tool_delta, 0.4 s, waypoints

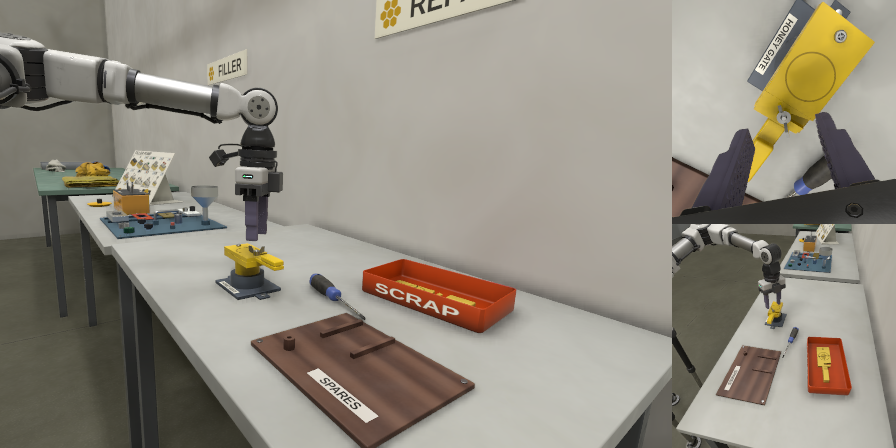R -144 160 722, -1 100 0, 9 0 100, 50. Base. Camera 285, 1 19 98, 100 -4 0

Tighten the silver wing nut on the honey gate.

R499499512500500500480 B500500500
